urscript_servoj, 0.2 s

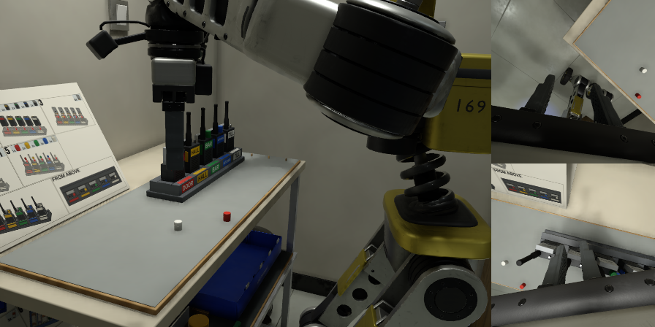R joints 114 38 -107 91 -83 71 35, 545 -162 1039, 33 10 -94, 29 -96 0, 21. L joints 101 77 -82 118 -78 106 62, 350 336 1039, 0 0 -100, 33 -94 0, 54. Torso joints 393. Base. Camera 165 825 1180, 18 -94 -28, -98 -20 4
servoj([1.9837, 0.6654, -1.8687, 1.5934, -1.4511, 1.2446, 0.6117]) # right
rq_move(207) # right
servoj([1.7641, 1.3490, -1.4239, 2.0561, -1.3698, 1.8422, 1.0780]) # left
rq_move(129) # left
set_torso([0.393])
set_base([0.000, 0.000, 0.0000])

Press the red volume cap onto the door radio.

servoj([1.9944, 0.6622, -1.8674, 1.6424, -1.4593, 1.2464, 0.6645]) # right
rq_move(177) # right
servoj([1.7642, 1.3510, -1.4236, 2.0570, -1.3696, 1.8420, 1.0768]) # left
set_base([0.000, 0.000, 0.0003])
